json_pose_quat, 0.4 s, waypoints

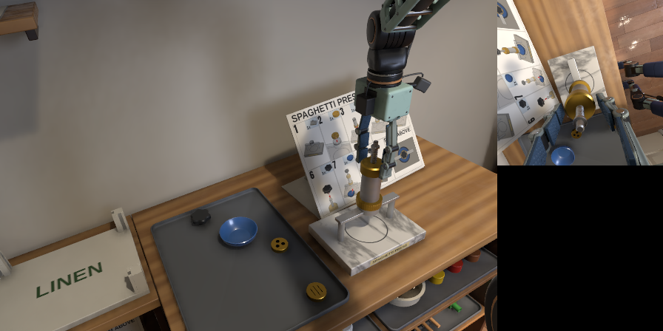R 474 -220 231, 0 1 -100, -100 5 0, 64. Base. Camera 1 288 679, 76 -33 -55, -46 -88 -10
{"arm": {"position": [0.474, -0.220, 0.231], "rotation": [0.003, -0.689, 0.725, 0.004], "gripper": 0.064}, "base": [0.000, 0.000, 0.000]}

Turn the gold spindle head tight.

{"arm": {"position": [0.474, -0.219, 0.231], "rotation": [0.003, -0.709, 0.705, 0.007], "gripper": 0.044}, "base": [0.000, 0.000, 0.001]}
